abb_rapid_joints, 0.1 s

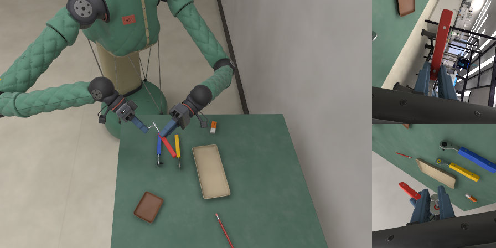R joints 45 67 -32 127 -119 62 149, 742 -327 1016, 74 34 -58, -67 28 -69, 16. L joints 60 9 -51 93 -103 48 72, 811 -289 1031, 17 -95 -26, 5 -26 96, 15. Torso joints 553. Camera 1231 -590 1854, -41 40 -82, 60 79 8
T_ROB_R: MoveAbsJ [44.7,66.5,-31.6,127.1,-118.6,62.3,149.2], vmax, fine, tool0;
T_ROB_R: g_MoveTo 15.5;
T_ROB_L: MoveAbsJ [60.4,8.9,-51.3,93.1,-102.6,47.8,71.9], vmax, fine, tool0;
T_ROB_L: g_MoveTo 14.8;
Set_torso [552.8];

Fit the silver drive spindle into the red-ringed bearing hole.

T_ROB_R: MoveAbsJ [45.0,66.1,-31.8,127.0,-118.8,62.7,149.3], vmax, fine, tool0;
T_ROB_R: g_MoveTo 13.7;
T_ROB_L: g_MoveTo 0.0;
